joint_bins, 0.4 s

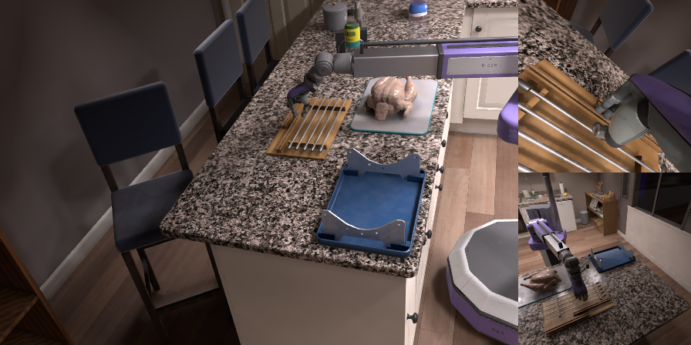R joints -28 92 255 -8 -56 14, 801 394 92, 0 0 -100, 96 28 0, 14, tips 15 33 122, 24 62 123, 6 62 123, -8 31 78, -18 32 71. Torso joints 672. Base. Camera -232 1699 1072, 57 -57 -59, -78 -61 -16

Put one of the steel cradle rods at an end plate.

128 125 128 128 130 129 39 128 128 128 128 128 128 128 128 128 128 128 128 128 128 128 128 128 128 128
